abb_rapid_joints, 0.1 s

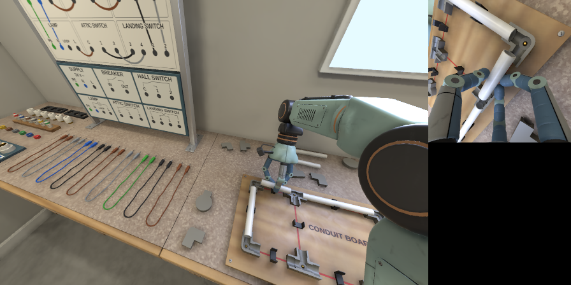R joints -5 18 83 5 95 12, 406 57 42, -49 7 -87, 86 -13 -50, 18, tips 0 -27 148, 9 4 139, -12 7 143. Torso joints 79. Base. Camera 88 224 483, 75 12 -65, 16 -99 0
MoveAbsJ [-4.6,18.5,83.1,5.2,94.6,12.1], vmax, fine, tool0;
g_MoveTo 18.0;
Set_thumb [0.0,-27.4,148.2];
Set_index [8.5,4.4,139.0];
Set_middle [-12.4,6.6,143.2];
Set_torso [79.0];
Set_base [0.0,0.0,0.0];

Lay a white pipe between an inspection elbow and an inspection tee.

MoveAbsJ [-4.6,17.9,82.7,5.0,94.5,12.1], vmax, fine, tool0;
g_MoveTo 26.2;
Set_thumb [0.0,-30.9,147.2];
Set_index [11.9,5.5,138.9];
Set_middle [-17.2,8.3,143.2];
